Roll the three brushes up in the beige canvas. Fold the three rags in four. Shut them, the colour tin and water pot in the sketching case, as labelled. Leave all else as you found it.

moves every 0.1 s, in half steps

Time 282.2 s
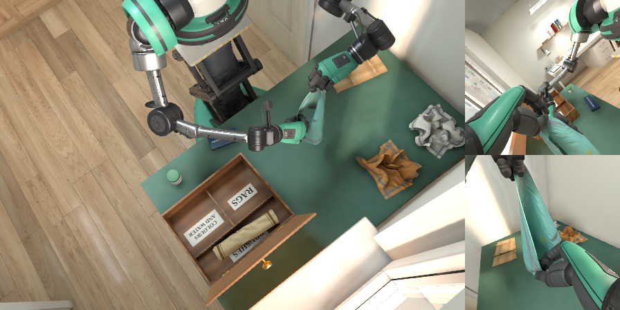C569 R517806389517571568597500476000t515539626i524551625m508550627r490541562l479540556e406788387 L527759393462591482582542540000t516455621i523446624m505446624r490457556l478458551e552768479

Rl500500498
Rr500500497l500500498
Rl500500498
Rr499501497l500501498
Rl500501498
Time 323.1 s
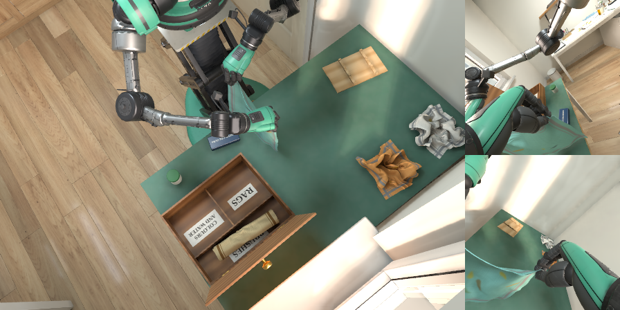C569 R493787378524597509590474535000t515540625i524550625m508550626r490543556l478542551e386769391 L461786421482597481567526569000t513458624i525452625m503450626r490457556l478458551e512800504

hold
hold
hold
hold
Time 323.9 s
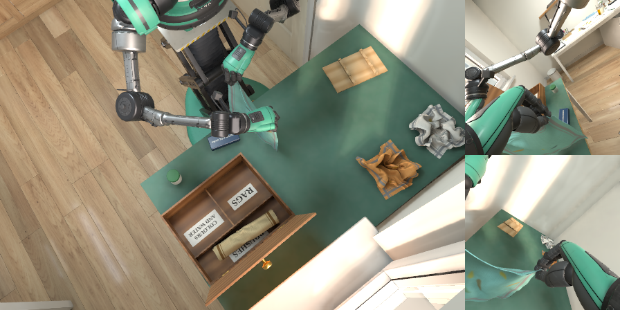C569 R493787378524597509590474535000t515540625i524550625m508550626r490543556l478542551e386769391 L461786421482597481567526569000t513458624i525452625m503450626r490457556l478458551e512800504

R497508497 L497508500
R495518491500500497500 L495518497502500499500
R495524488 L491526495
R497524490 L493526495503500497500
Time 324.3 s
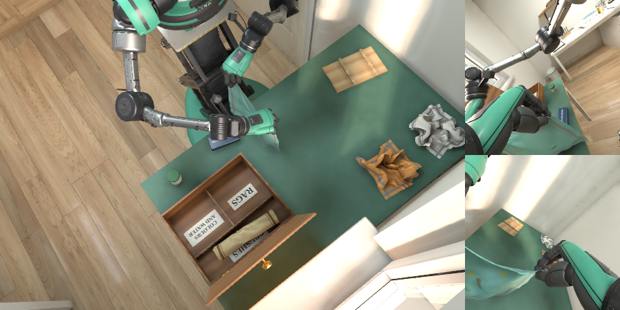C569 R492790376525596509590473534000t515540625i524550625m508550626r490543556l478542551e385771392 L460789420483597482567525570000t513458624i525452625m503450626r490457556l478458551e511800505

R504524499 L501524502
R512524508 L512522508502500499500
R519524513 L517522514502500499500
R520524515502500499500 L518524516
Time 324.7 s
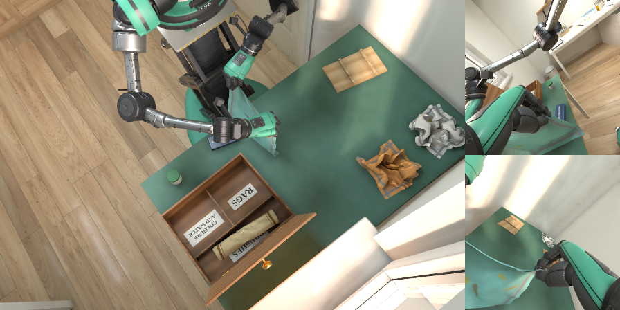C569 R494795377525596509590473535000t515540625i524550625m508550626r490543556l478542551e387773393 L461794421484597483567523570000t513458624i525452625m503450626r490457556l478458551e512801509

R524528519500500497500 L523528518502500499500
R528532521500500497500 L528532521503500497500e505504540
R532536523e518510506 L532536523503500497500
R533536524 L533536524503500497500
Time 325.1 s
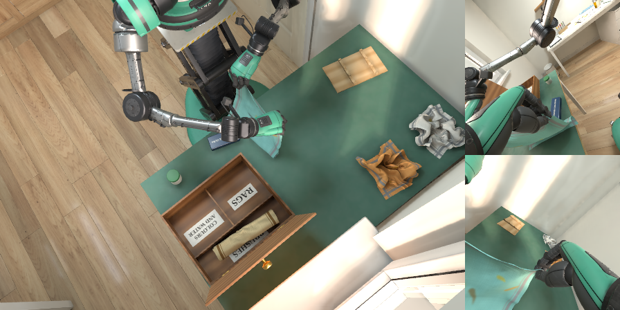C569 R500802381526596510590472534000t515540625i524550625m508550626r490543556l478542551e390775394 L467801425485598485568521570000t513458624i525452625m503450626r490457556l478458551e513801517

R533534524500500497500 L533536524502500496500
R532536526 L531536524502500496500
R531536524500500497500 L531538524505500496500
R532538523 L532538523
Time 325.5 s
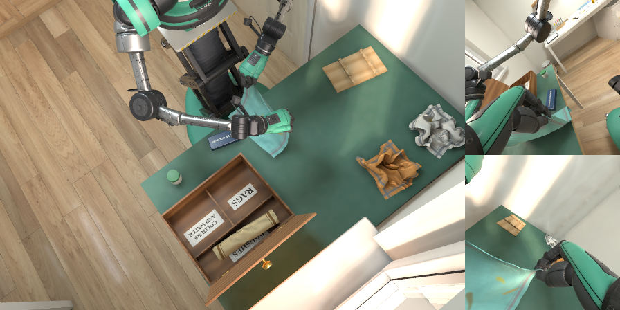C569 R506808386528596510589471534000t515540625i524550625m508550626r490543556l478542551e394778397 L473807430487598486568519571000t513458624i525452625m503450626r490457556l478458551e515800526

R532538523500500497500 L532538523503500497500
R532538523 L531538524503500497500
R531538524500500497500 L531538524505500496500
R531538524 L531538524
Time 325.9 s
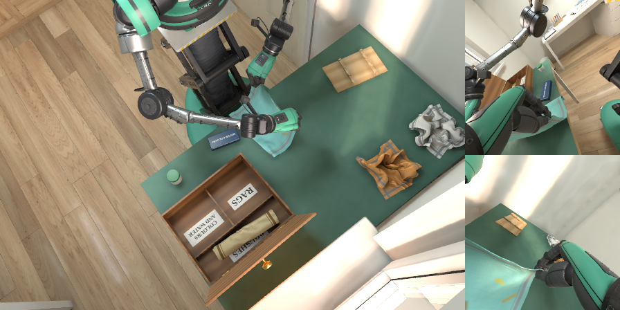C569 R513816390529595511589469534000t515540625i524550625m508550626r490543556l478542551e400782400 L479815434489599488568516571000t513458624i525452625m503450626r490457556l478458551e516798534

R529540522 L532538523502500496500
R532538523500500497500 L532538523503500497500
R532536523 L531536524503500497500
R532532523500500497500 L532534523503500497500
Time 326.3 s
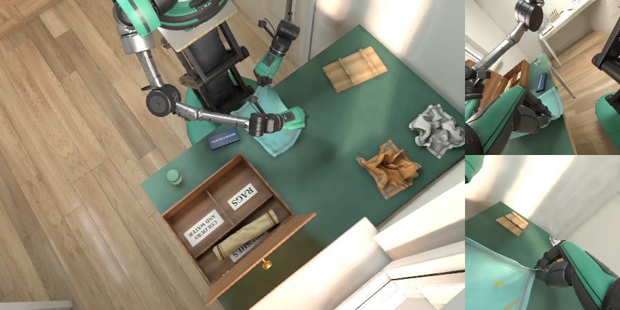C569 R520825396530595511588468534000t515540625i524550625m508550626r490543556l478542551e406784404 L487824440491599490569513572000t513458624i525452625m503450626r490457556l478458551e518796541

R531532524 L531532524e499490527
R531532524 L532532523503500497500e498490525
R532532523502500499500 L531530524502500496500e501488526
R532530523 L532530523
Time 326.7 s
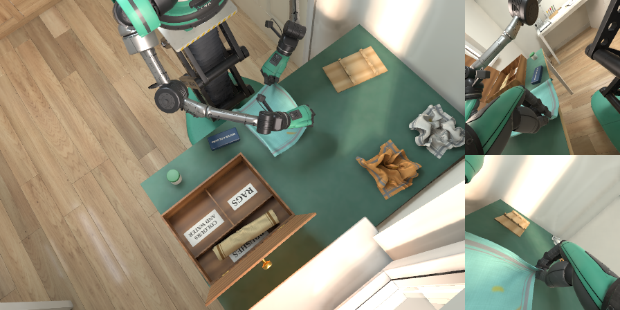C569 R527832400531594512588467534000t515540625i524550625m508550626r490543556l478542551e412786408 L493831444493599492569511572000t513458624i525452625m503450626r490457556l478458551e518793547

R528524521 L528524521502502499500
R523516518499500498500 L523518518
R520512515 L520514515502500499500
R517514514 L517512514
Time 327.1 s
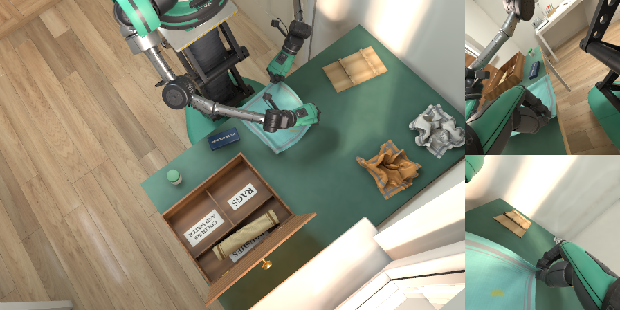C569 R532836404532594512588466534000t515540625i524550625m508550626r490543556l478542551e418786411 L499835448493600493569510572000t513458624i525452625m503450626r490457556l478458551e519791550

R518512516 L517512514
R517512514 L519512513502500499500
R512506508 L512508508
R504502502
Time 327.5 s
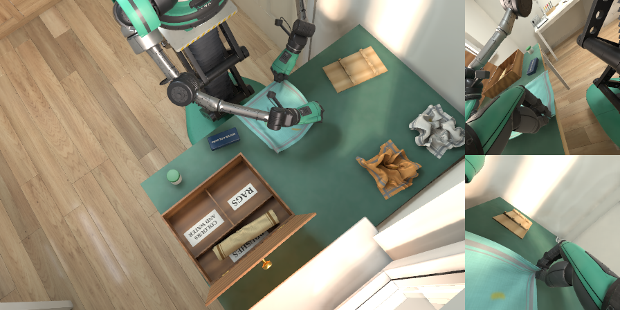C569 R535839407532594512588466534000t515540625i524550625m508550626r490543556l478542551e421786414 L502838451494600494569509572000t513458624i525452625m503450626r490457556l478458551e519789552

hold
hold
hold
hold
hold
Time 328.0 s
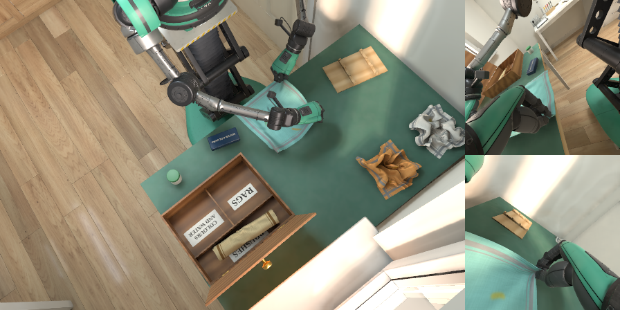C569 R535839407532594512588466534000t515540625i524550625m508550626r490543556l478542551e421786414 L502838451494600494569509572000t513458624i525452625m503450626r490457556l478458551e519789552

R504502505502502499500 L505502506
R509506511502504499500 L509506511
R512508514500506500500 L512508514
R512508514 L512508514
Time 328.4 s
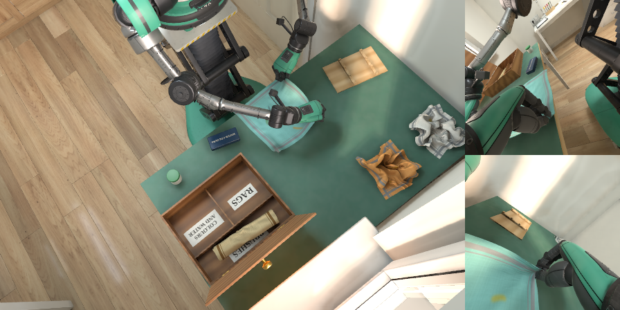C569 R537840409532594511589466531000t515540625i524550625m508550626r490543556l478542551e422786415 L504839453494600494569509572000t513458624i525452625m503450626r490457556l478458551e519788553

R510506515500504500500 L510508515
R512506514500506500500 L510508512
R512504514 L513504513
R514504514500504500500 L514502514
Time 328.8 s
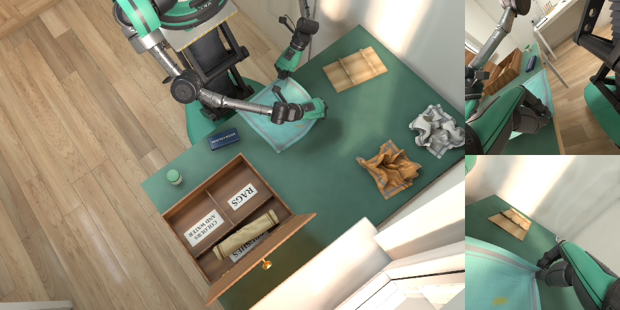C569 R539841412533594510590466529000t515540625i524550625m508550626r490543556l478542551e424787417 L506840455494600494569509572000t513458624i525452625m503450626r490457556l478458551e519787556

R516502513 L516502516
R517500514500504500500 L516502516
R517500514e511492501 L517500514
R514500514499502498500e512490498 L516500513
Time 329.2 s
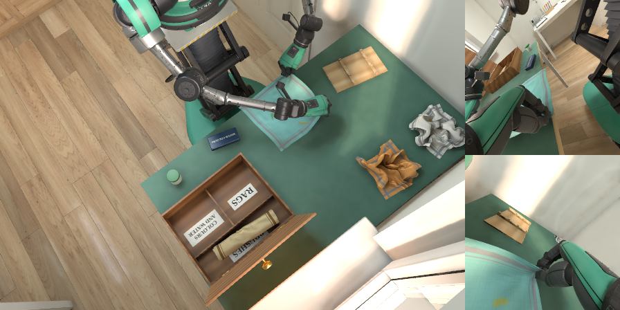C569 R543842414533594510590466527000t515540625i524550625m508550626r490543556l478542551e426786418 L509841458494600494569509572000t513458624i525452625m503450626r490457556l478458551e520785558

R509500508 L509500508
hold
hold
hold
hold
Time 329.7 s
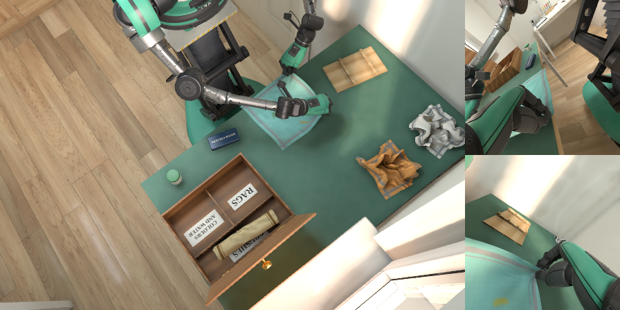C569 R544842415533594509590465526000t515540625i524550625m508550626r490543556l478542551e427785418 L510841459494600494569509572000t513458624i525452625m503450626r490457556l478458551e520784559

R495486497 L493486495
R489472493 L488472492502500499500
R485462489 L485464489503500497500
R483464489502498499500 L484464487503500497500
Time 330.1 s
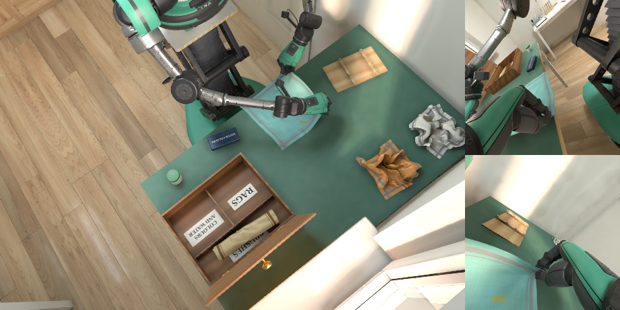C569 R542836413533594509590465527000t515540625i524550625m508550626r490543556l478542551e424785415 L508835457495600495569507572000t513458624i525452625m503450626r490457556l478458551e521783558

R479466484 L477464482502500496500
R473468481502498499500 L472468479505500496500
R471468478502498499500 L468470474506500495500
R471472478502496499500 L468470474506500495500
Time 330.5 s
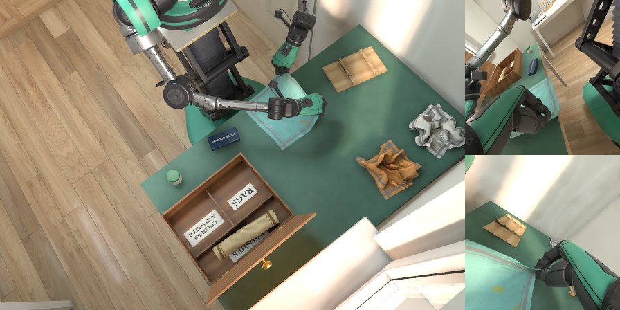C569 R537830410534593510589464527000t515540625i524550625m508550626r490543556l478542551e418785410 L503830454498600498569503572000t513458624i525452625m503450626r490457556l478458551e523785553

R471478478502496499500 L468476474505500496500
R471484478500496497500 L468484474505500496500
R471488478 L467488476505500496500
R471490478502496499500 L467488476505500496500
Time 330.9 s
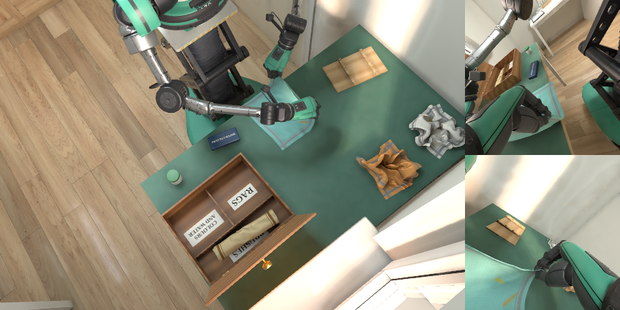C569 R530827405536593511588463529000t515540625i524550625m508550626r490543556l478542551e412785407 L496826448502600502570497572000t513458624i525452625m503450626r490457556l478458551e524789546

R469490476 L467488476506500495500e490526456
R471490478502496499500 L468490474505500493500e490526454
R469498476 L468498474505500493500
R469506476500496497500 L469506476505500496500
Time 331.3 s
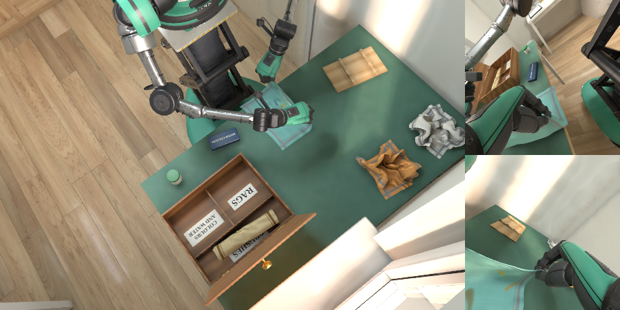C569 R524826400536592513587462531000t515540625i524550625m508550626r490543556l478542551e407786405 L490825443506600506569492572000t513458624i525452625m503450626r490457556l478458551e522794536

R471508478 L468510474505500496500
R469512479502496499500 L467510476505500496500
R471510478 L467510476506500495500
R469512476502498499500 L468510477506500495500
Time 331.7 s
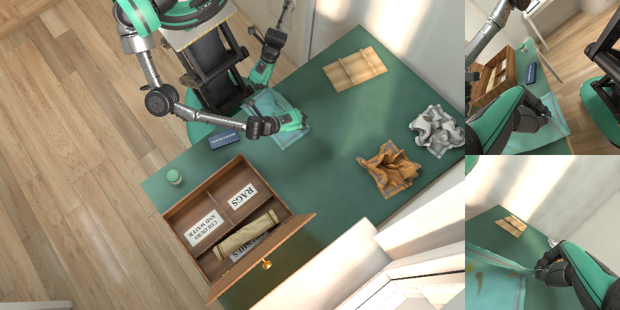C569 R518828396537592514586460533000t515540625i524550625m508550626r490543556l478542551e403787405 L483827438509599510569486571000t513458624i525452625m503450626r490457556l478458551e519797528

R472516479499496498500e483500496 L471514478503500495500
R476520481e487500497 L474518478503500495500
R477522482500498500500e490502501 L475522479505500496500
R476522481502498499500e490506503 L475522482503500497500
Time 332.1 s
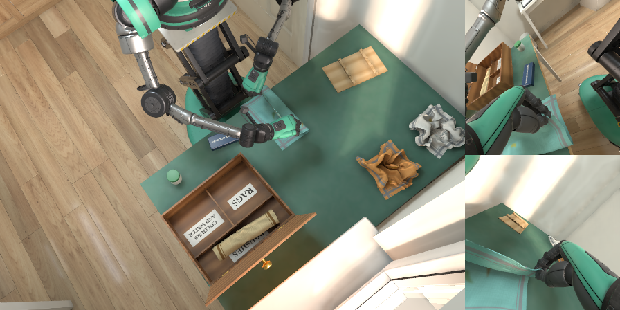C569 R513832392538591515585460534000t515540625i524550625m508550626r490543556l478542551e400787405 L478831434513598513568482571000t513458624i525452625m503450626r490457556l478458551e516800520

R477524482 L475524482503500497500
R477524482502498499500 L475524482505500496500
R479526484502498499500 L477526482
R480530485 L477528482502500496500
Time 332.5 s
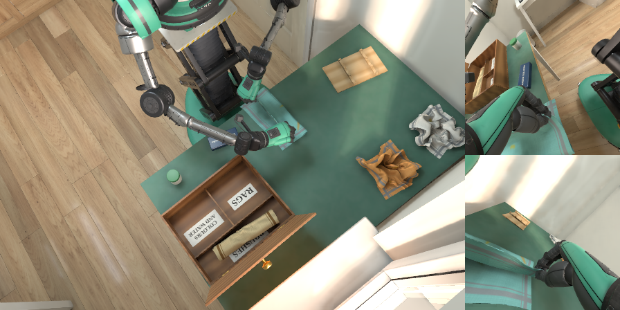C569 R508837388538591516584458535000t515540625i524550625m508550626r490543556l478542551e398789406 L473836431515598516568478570000t513458624i525452625m503450626r490457556l478458551e512801515

R480532485500498500500 L479532484502500496500
R483530486499498498500 L480532485503500497500
R485528489 L485528489503500497500
R489524493500498500500 L489522491
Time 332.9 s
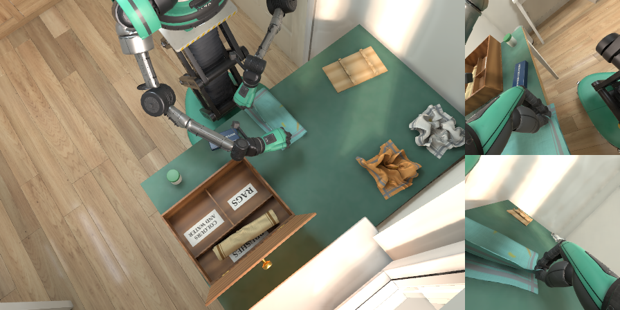C569 R505843386539591516583458536000t515540625i524550625m508550626r490543556l478542551e398790407 L470842428517597518568475570000t513458624i525452625m503450626r490457556l478458551e509803512

R492522494 L489520493
R493520495 L491520495502500499500
R496512498
L499504498
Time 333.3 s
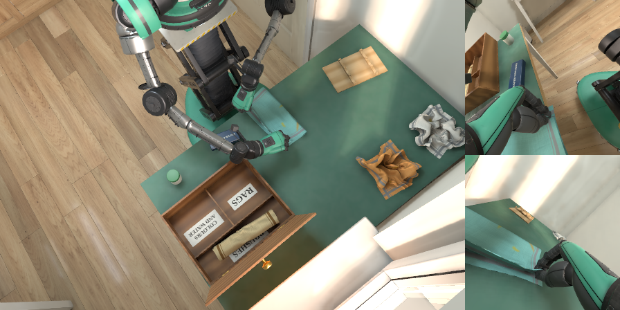C569 R504847385539591517583458537000t515540625i524550625m508550626r490543556l478542551e399790408 L468845427518597519567474569000t513458624i525452625m503450626r490457556l478458551e507803510

L500500500
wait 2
Rt502522492
Rt501515494i499497498m497495496r500499502l500499501 Lt503488496i498502499m503505496r500501502l500501501
Rt500502498i500506500m499504498r500499504l501498505 Lt502501499i500492501m503497498r500501504l501502505
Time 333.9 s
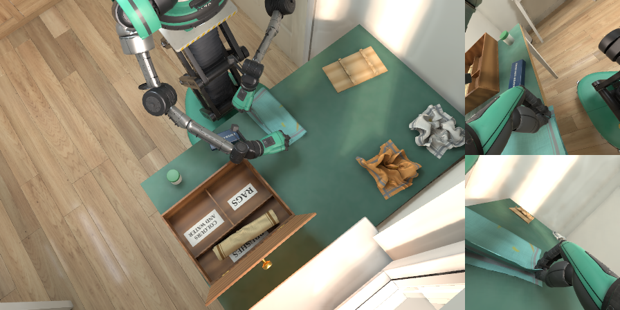C569 R504847385539591517583458537000t515540625i524550625m508550626r490542556l478542551e399790408 L468846427518597518567474569000t513458624i524452625m503450627r490457556l478458551e507803510

Rt500492499i500511500m499512499r500498508l501497506 Lt502510500i500487501m503488500r500502508l500501506
Rt500490499i500512500m500512499r500499505l501498507 Lt501513500i500487501m501489499r500501505l501502507
Rt500490500m499510500 Lt500512500i499490499m501490499
Rt500495500i500503500m499504500r500500502l500500502 Lt500505500i499496499m500497499r500500502
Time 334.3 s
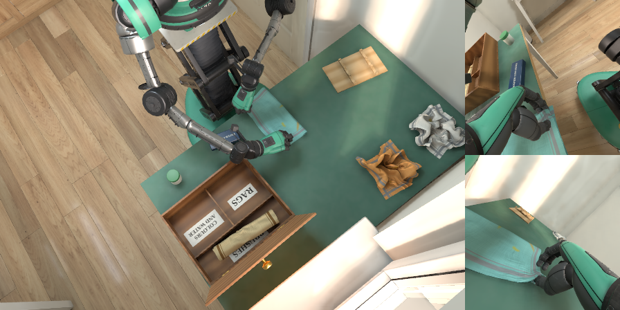C569 R504847385539591517583458537015t515532624i524562625m507562625r490541563l479539558e399790408 L468846427518597519567474569015t515468624i524438626m506438625r490459563l479461558e507803510

Rt500499500m500500501l500500501 Lt500501500
R499500498r500500502 Li500501500r500500502l500500501
R497498497m500499500r500500502 L497498497t500499500
R493496495i500500501 L493496495r500501501
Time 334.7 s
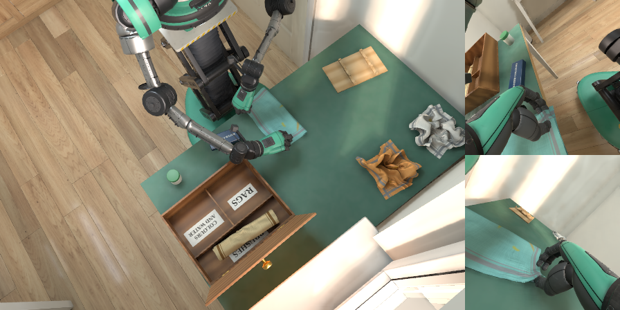C569 R503846384539591517583458537016t515531624i524562625m506562625r490540565l479539559e399790408 L468845427518597519567474569017t515469624i524438625m506437625r490459565l478461560e507803510

R492496494 L492496494r500501501
R492496494t500499500i500501500m500501500 L491494495t500501500i500499500m500499500
R492488494 L492488496
R492480496t500498500i500502500m500502500 L490482498i500498500m500498500
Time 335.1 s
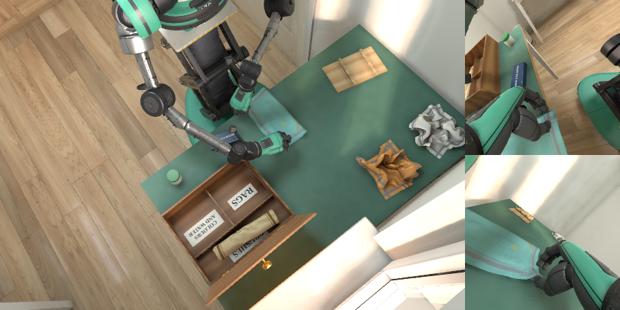C569 R502845383539591517583458537018t515530624i524563625m506563625r490540566l479539559e398790407 L466844426518597518567474569018t515470624i524437625m506437625r490460566l478461560e506803508

R491478495i500501500 L490478498t500501500
R492478496i500501500m500502500 L489478499498498501500t500501500i500498500
R486478502502506499500i500501500m500501500 L494478502492492506500
R478480508502512499500t500499500m500501500 L502478509486488512500t500502500m500499500
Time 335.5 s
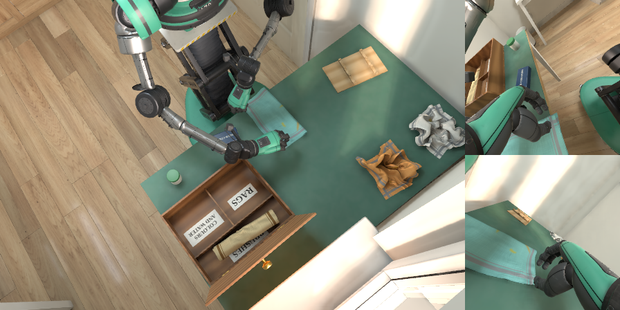C569 R499840383539591516584458534020t515529624i524565625m506565625r490540566l479539559e394790406 L464839425514598516566479572021t515471624i524435625m506435625r490460566l478461560e506803508

R475480513500516500500i500501500e439502499 L506480513480486514500
R476478515500516500500t500498500i500502500m500501500e441496498 L504480515480484514500i500499500m500498500
R476480515500516500500m500501500 L503480513480484514500
R478482514500514500500i500501500 L503480510483484514500
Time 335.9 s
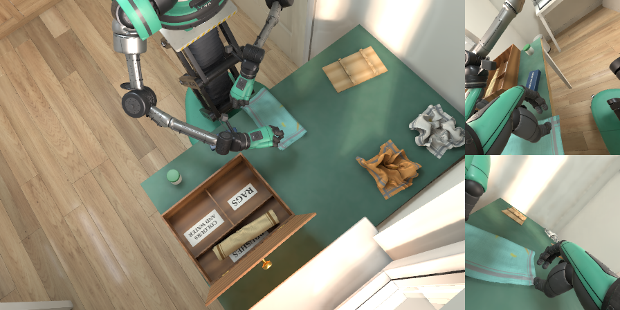C569 R494836385541591511587458525024t515527624i524566625m506566625r490540566l479539559e381790406 L465835428503600503558496581024t515472624i524434625m506433625r490460566l478461560e507804520

R485488510500510500500 L504488507489490509500
L503496503495496504500
hold
hold
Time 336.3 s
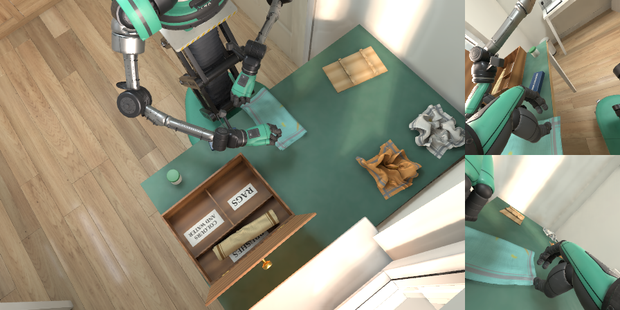C569 R493835386541591510588458522024t515527624i524567625m506566625r490540566l479539559e377789406 L465834428500600500556500583024t515472624i524434625m506433625r490460566l478461560e507804524

hold
hold
L497500500
hold
hold
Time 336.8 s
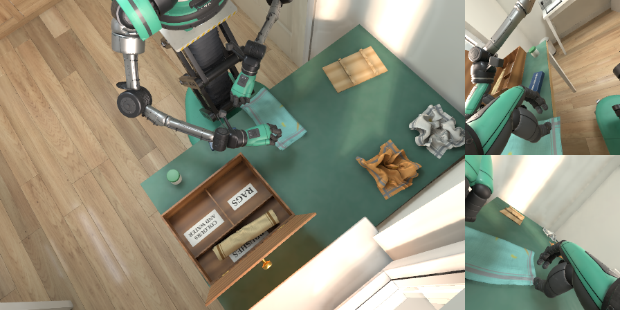C569 R493835386541591510588458522024t515527624i524567625m506566625r490540566l479539559e377789406 L465834428500600500556500583024t515472624i524434625m506433625r490460566l478461560e507804524

hold
R484498518500508497500m500501500 L506500510491492502500t500501500i500499500
R470496538500518494500t500499500i500501500 L514500522484482503500t500502500m500499500
R461496551499522493500m500501500 L516500531481478503500i500499500
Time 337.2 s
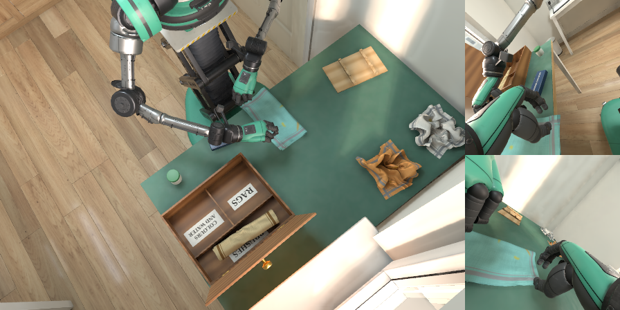C569 R489835391544590507589456515025t515527624i524567625m506567625r490540566l479539559e371789408 L466834430499600493549507587025t515473624i524433625m506433625r490460566l478461560e507804530

R463494552499522493500t500498500i500502500m500502500 L514500530480478504500i500498500m500499500
R464498551499522493500i500501500m500501500 L516502526480478504500
R466500552500522494500t500498500i500501500m500502500 L518504524480478504500t500501500m500499500
R468500555500520494500i500501500m500501500 L518504524480478504500
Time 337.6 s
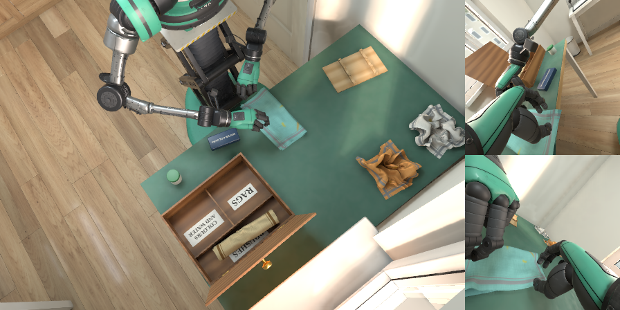C569 R482834401548588499588452501028t515525624i524568625m506569625r490540566l479539559e358789414 L470834435498598478534521592028t515474624i524431625m506432625r490460566l478461560e505801546

R470500554499520493500m500501500 L519506526481478503500t500502500i500499500m500498500
R470504554499522493500i500501500 L518506524481478503500
R468508553499524493500t500499500i500501500m500501500 L519510523480478504500i500498500
R470510551499524496500i500501500 L518510521480478504500i500499500
